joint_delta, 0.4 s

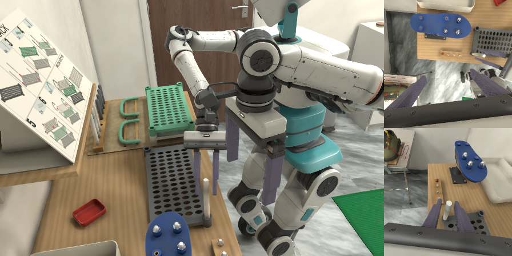R joints 104 -1 -109 93 -111 34 50, 461 228 151, 33 63 -71, 88 -47 -1, 36. L joints 141 57 -118 83 -66 109 -157, 439 400 344, 0 0 -100, 0 -100 0, 128. Torso joints 337. Base. Camera 709 802 786, -29 -78 -56, -92 39 -5

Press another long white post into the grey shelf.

R571635512675480543568500 L500498500498501501499500 T499 B500500500
